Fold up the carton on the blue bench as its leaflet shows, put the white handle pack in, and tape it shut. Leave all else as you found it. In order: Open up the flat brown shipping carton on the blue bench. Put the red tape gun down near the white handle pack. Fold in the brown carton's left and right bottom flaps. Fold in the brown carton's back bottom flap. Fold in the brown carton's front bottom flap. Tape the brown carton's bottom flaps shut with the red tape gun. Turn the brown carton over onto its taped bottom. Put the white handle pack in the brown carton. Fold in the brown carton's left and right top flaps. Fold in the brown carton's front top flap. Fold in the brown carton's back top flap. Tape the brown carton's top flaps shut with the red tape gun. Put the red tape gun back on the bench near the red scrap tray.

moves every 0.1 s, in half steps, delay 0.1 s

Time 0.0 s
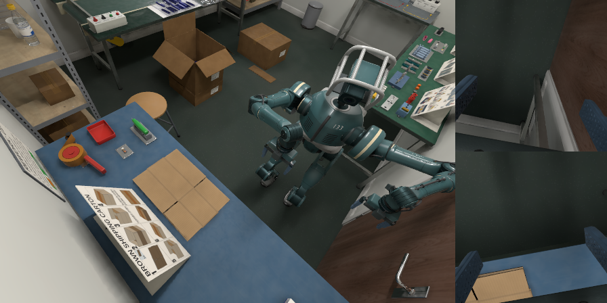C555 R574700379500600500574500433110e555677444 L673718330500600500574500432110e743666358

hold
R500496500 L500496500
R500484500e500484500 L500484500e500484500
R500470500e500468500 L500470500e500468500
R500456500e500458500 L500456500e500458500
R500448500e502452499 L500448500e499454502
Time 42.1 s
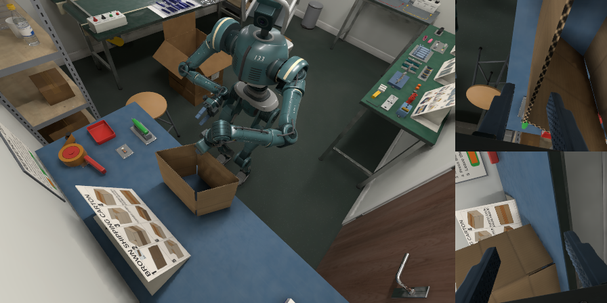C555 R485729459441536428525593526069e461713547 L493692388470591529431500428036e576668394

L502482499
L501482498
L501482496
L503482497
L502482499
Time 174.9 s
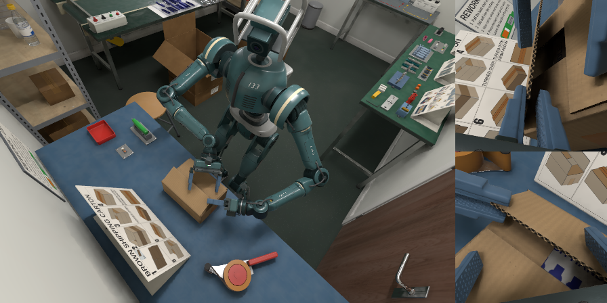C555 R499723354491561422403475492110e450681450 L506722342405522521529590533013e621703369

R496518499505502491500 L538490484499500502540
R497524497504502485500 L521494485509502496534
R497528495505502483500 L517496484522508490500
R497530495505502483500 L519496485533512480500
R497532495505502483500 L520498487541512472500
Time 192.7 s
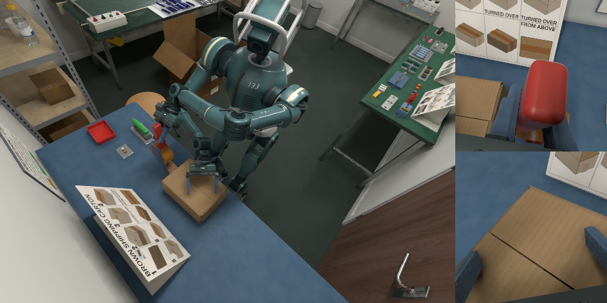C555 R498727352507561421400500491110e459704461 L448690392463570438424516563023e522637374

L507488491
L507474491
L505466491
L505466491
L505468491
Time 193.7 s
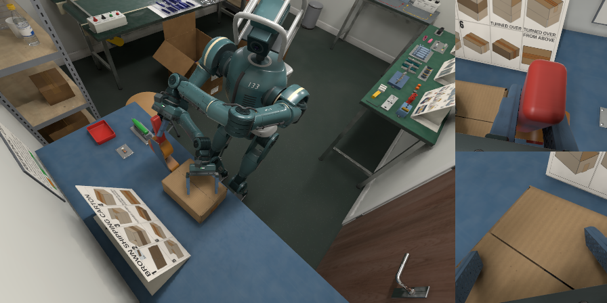C555 R498727352507561421400500491110e459704460 L449678391463570439423515563023e524632374

L509480490501500502500
L509482490503500503500
L515484485505500505500
L519490483506500508500
L517500484
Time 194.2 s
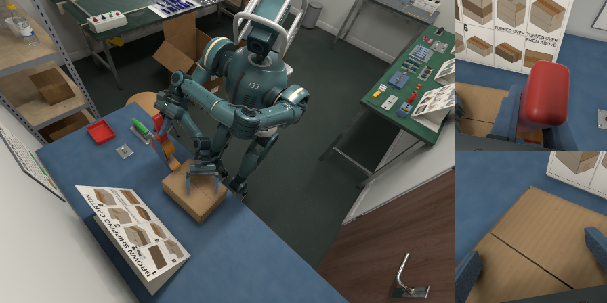C555 R498727352507561421400500491110e459704460 L452673389461570440423512563022e528629370

L512510487505500504500
L510514488505498504500
L510514488503498505500e515502485
L506512493501500502500e509500492
Le504502495
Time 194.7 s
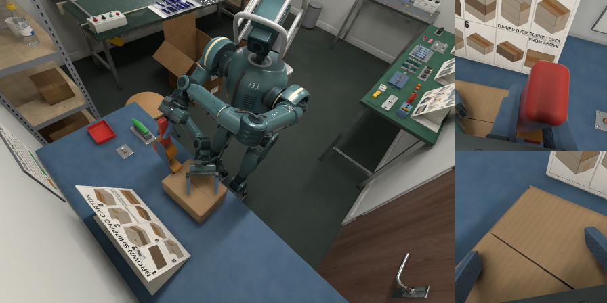C555 R498727352507561421400500491110e459705460 L456674386458570442423506563022e533630365

hold
hold
L510512488504500501500
L518512480505500504500
L524510476505500504500
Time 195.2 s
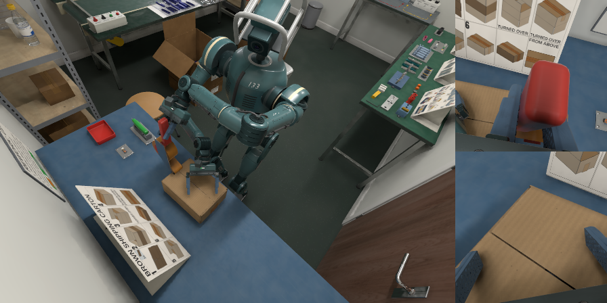C555 R498727352507561421400500491110e459704461 L457673385458570443423505563022e534630364

R497526503 L523512477
R497514503 L513512483502500501500
R498500506 L505512491
R513498529
R531496552
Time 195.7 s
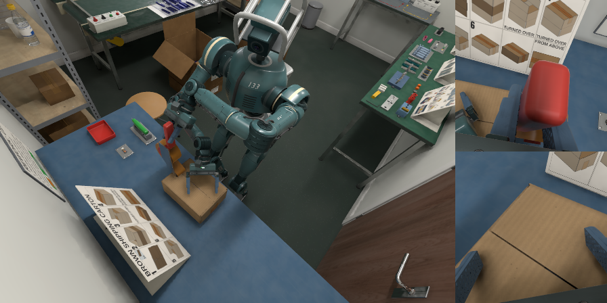C555 R498727353506563423400500492110e459704460 L461673381456570444423502563022e539630359

R542498566
R540498565 L501512498502500501500
R540500565e493510525
R539502561e458464501
R525512536e439422472
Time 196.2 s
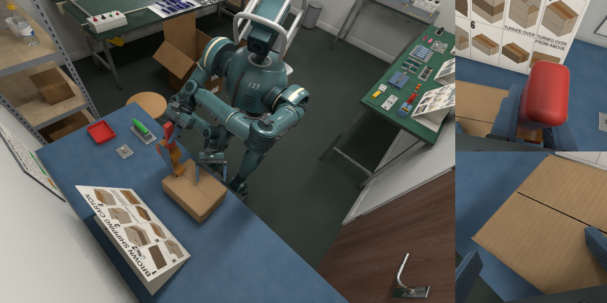C555 R508726369506564423400500492110e458709468 L461673381456570444423502563022e539630359

R505526512e442400456 L501512498
R498526499e461414460 L509512490
R496526501e480442474 L520512481503500503500
Re493474488 L529512473505500504500
L534512468507500504500
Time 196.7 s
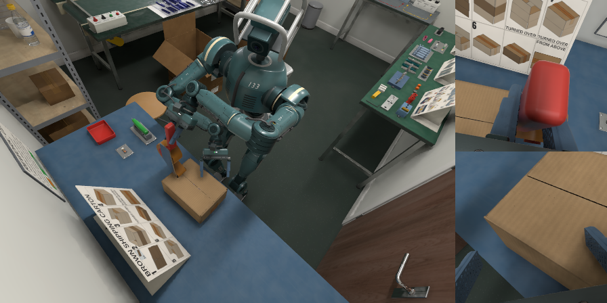C555 R511727374505562422400497492110e447688460 L463673380455570444423501563022e542630357

L536512467507500504500
L537512465507500506500
L543512460507500506500
L550512454507500506500
L555514451507500506500e586516466
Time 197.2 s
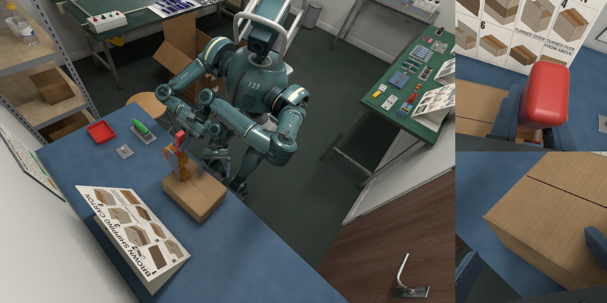C555 R511727374504562422400496492110e446687459 L473672372450570449423491563022e556633349

L558514450507500506500e589516473
L558516450507500504500e591520478
L556516449507500504500e590528484
L555516451507500504500e594526489
L556518449507500504500
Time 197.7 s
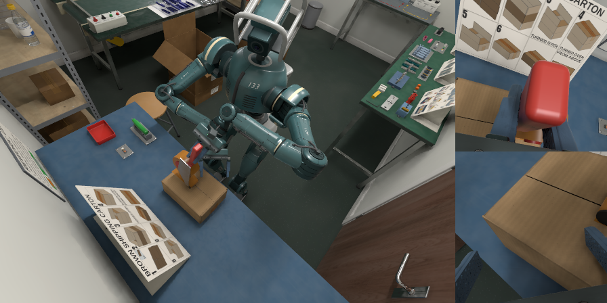C555 R511727374504562422400496492110e446687459 L487672360443568454425480563022e580638342

L555518451507500504500
L557520452505500504500
L558520450507500504500
L556524449509500507500
L556526449510500507500
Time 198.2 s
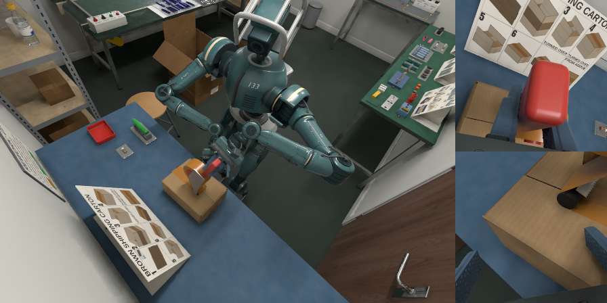C555 R511727374504562422400496492110e446687459 L502673348437566460427467560022e607645344

L558526450509500507500
L558528450509500507500
L556530449509498507500
L556530449509498507500
L553530451508500509500
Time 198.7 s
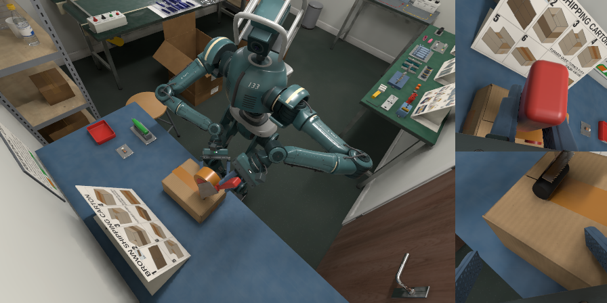C555 R511727374504562422400496492110e446687459 L516676336428561467433450555022e631652355

L550532456508500509500
L547532459508500509500
L544534461509500507500
L543536460509500507500e523508529
L542536462510500509500e516512525
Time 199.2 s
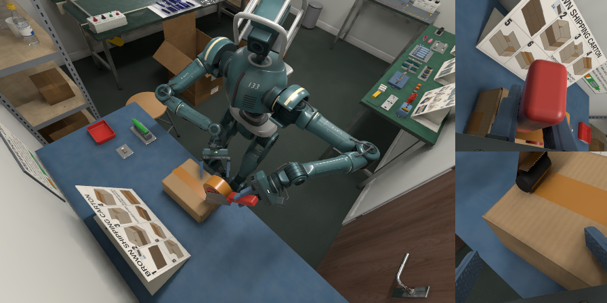C555 R511727374504562422400496492110e446687459 L529682326419553474442434548023e643655367

L542536462510500509500
L544536461511502512500
L547538457515500515500
L547538457516500517500
L543538460517498521500
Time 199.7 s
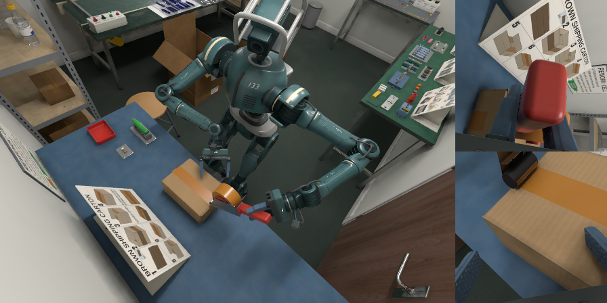C555 R511727374504562422400496492110e446687459 L540689316411542482454420538023e648658373

L532536468520498526500
L526544476519498522500
L520550481517500519500
L517550484515500519500e482500476
L509534492511498513500e487486480
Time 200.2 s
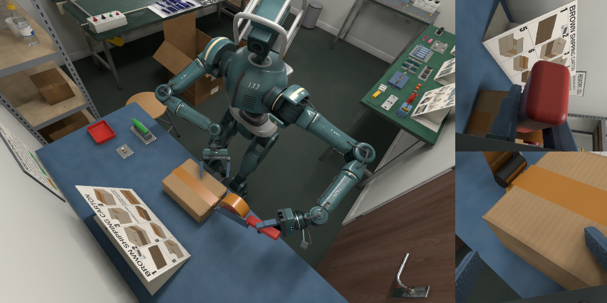C555 R511727374504562422400496492110e446687459 L549701309405528487470408525022e646663372

L498520501507498506500e491490487
L490510506505500505500e493496490
L491506504505500505500
L495506503
hold
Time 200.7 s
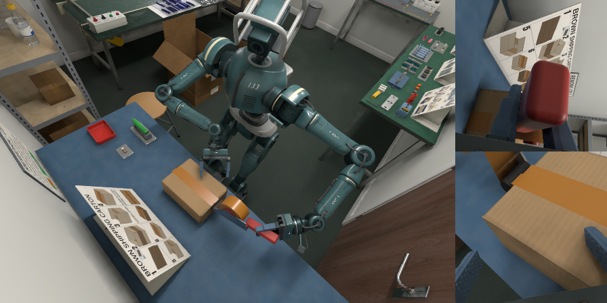C555 R511727374504562422400496492110e446687459 L549707308403522487475405520022e644661368

hold
hold
L495498505505500505500
L491498508
L490500507507502506500e493492490
L491506508e489490487
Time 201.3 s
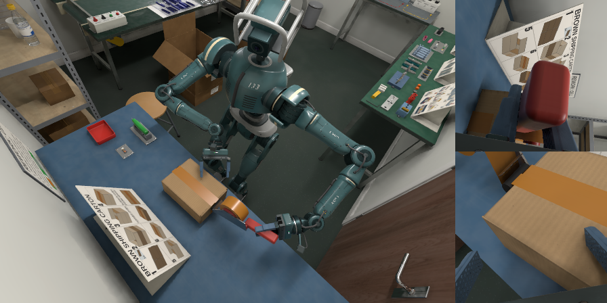C555 R511727374504562422400496492110e446687459 L549708309404523487475405521022e644661368

L492516506e485490481
L492526506e481490478
L492530506e478492475
L492528506e478492475
L493516504
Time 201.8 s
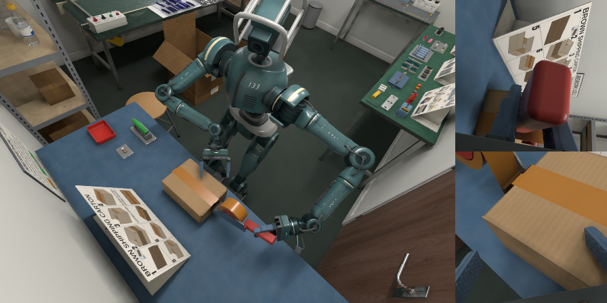C555 R511727374504562422400496492110e446687459 L549714309403523487475405520023e641658364

hold
hold
hold
L484474514497500497500
Re501506502 L475452522489500487500e531498532
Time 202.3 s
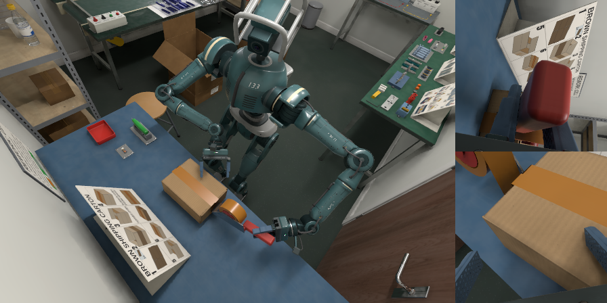C555 R511727374504562422400496492110e446687459 L549716309403523487475405520023e639658362

L470440525485502481500e529492531
L470446525485502479500
L469446522485500481500
L470450525485500481500
L470454525484500483500
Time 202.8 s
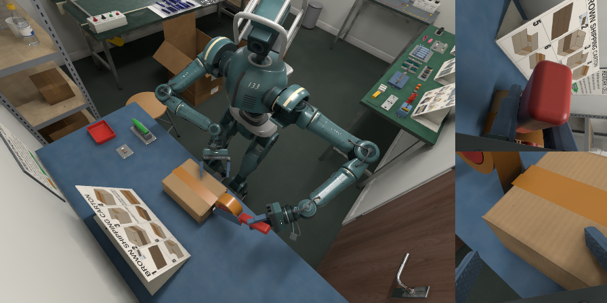C555 R511727374504562422400496492110e446687459 L542704315410541483456418536023e645655369

L469458522484498483500
L467462522485500481500e490468491
L466466524486502484500e485470487
L466472524487502486500
L477482514493500494500
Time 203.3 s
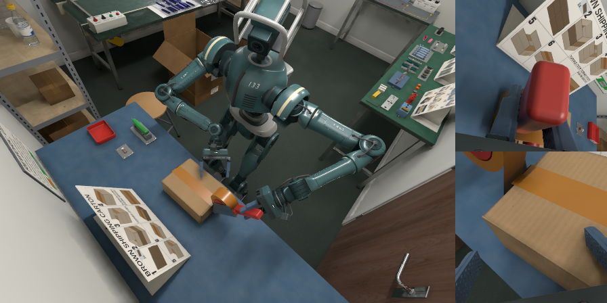C555 R511727374504562422400496492110e446686459 L534695321420554475441435548022e644647368

hold
hold
hold
L517482484501498502500
L533464470500498500500
